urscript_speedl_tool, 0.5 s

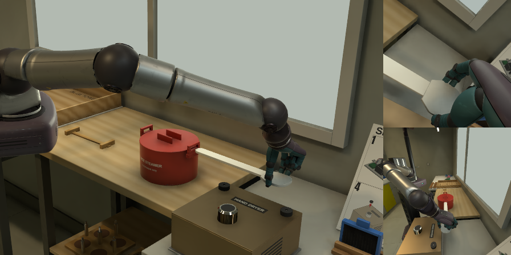R 234 615 1217, -7 100 5, 65 1 76, 58, tips 15 7 125, 24 80 126, 6 79 125, -10 43 56, -22 41 51. Base. Camera 735, 1 37 93, 100 -2 0

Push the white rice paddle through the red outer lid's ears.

speedl(in_tool([0.004, 0.005, -0.001, 0.00, 0.00, 0.00]), a=5)
rq_move(141)
set_thumb([0.000, 0.000, 0.000])
set_index([0.000, 0.000, 0.000])
set_middle([0.000, 0.000, 0.000])
set_ring([0.000, 0.000, 0.000])
set_little([0.000, 0.000, 0.000])
set_base([0.000, 0.000, 0.000])
